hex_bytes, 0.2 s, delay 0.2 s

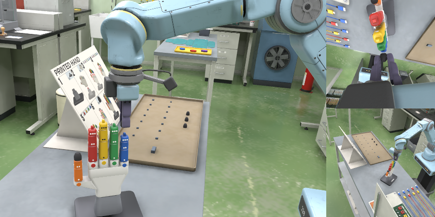R -62 281 630, 1 100 -3, -31 3 95, 14. Base. Camera 1430, 2 37 93, 100 -7 0

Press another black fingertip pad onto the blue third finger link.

7FD801836800800800FE8800800800
